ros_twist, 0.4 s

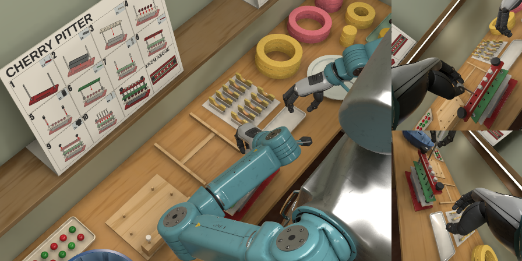R 324 -308 202, 6 5 -100, 78 62 7, 37, tips 15 21 124, 24 73 125, 7 73 125. L 329 -55 257, 7 -2 -100, -96 29 -7, 5, tips 16 -37 124, 24 -57 125, 7 -57 125. Base. Camera -44 588 1383, 38 -44 -82, -76 -65 0

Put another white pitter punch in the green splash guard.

right_twist: {linear: {x: 0.000, y: 0.000, z: 0.000}, angular: {x: 0.00, y: 0.00, z: 0.00}}
right_gripper: {position: 0.037}
right_thumb: {thumb_x: 0.000, thumb_y: 0.000, thumb_z: 0.000}
right_index: {index_x: 0.000, index_y: 0.000, index_z: 0.000}
right_middle: {middle_x: 0.000, middle_y: 0.000, middle_z: 0.000}
left_twist: {linear: {x: 0.006, y: 0.006, z: -0.030}, angular: {x: 0.00, y: 0.00, z: 0.00}}
left_gripper: {position: 0.000}
left_thumb: {thumb_x: 0.000, thumb_y: 0.000, thumb_z: 0.000}
left_index: {index_x: 0.000, index_y: 0.000, index_z: 0.000}
left_middle: {middle_x: 0.000, middle_y: 0.000, middle_z: 0.000}
cmd_vel: {linear: {x: 0.000, y: 0.000}, angular: {z: 0.000}}
